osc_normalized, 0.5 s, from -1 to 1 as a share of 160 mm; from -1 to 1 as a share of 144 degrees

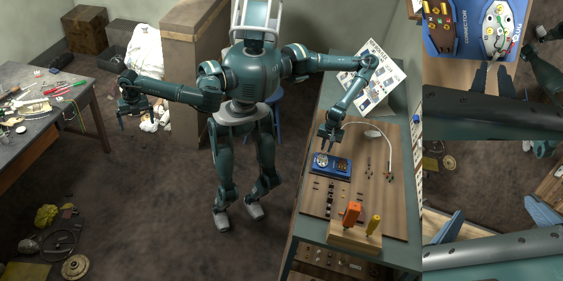R 164 -571 345, 0 0 -100, 0 100 0, 110. L 352 260 85, 1 0 -100, -75 -66 -1, 20. Base. Camera 1252 -659 1253, -68 25 -69, 35 94 0

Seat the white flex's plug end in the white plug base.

[0.000, 0.000, 0.000, 0.000, 0.000, 0.000, -1.00, -0.011, 0.045, -0.097, 0.000, 0.000, -0.079, 0.69, 0.000, 0.000, 0.000]
